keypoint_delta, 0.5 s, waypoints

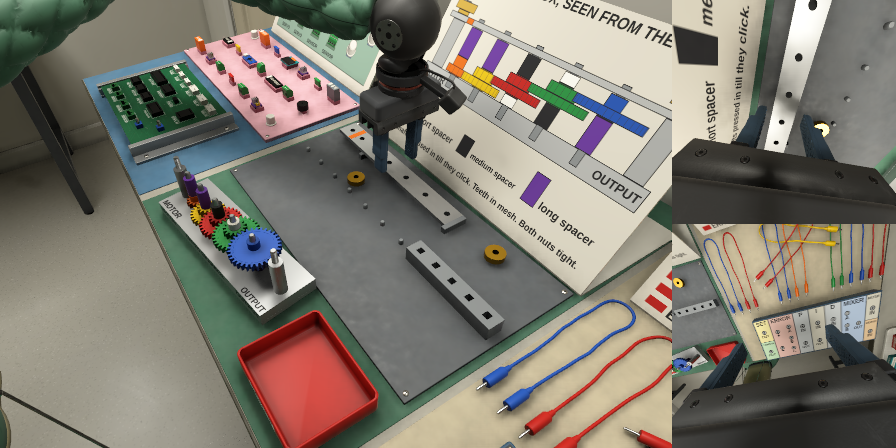R 226 202 84, 0 100 0, 51 0 -86, 110. L 74 449 609, -1 100 3, -84 1 -54, 48. Camera 485, -3 70 72, 100 4 0

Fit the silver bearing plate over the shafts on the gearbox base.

R500500500501501500501500500 L503521498495499505495500505
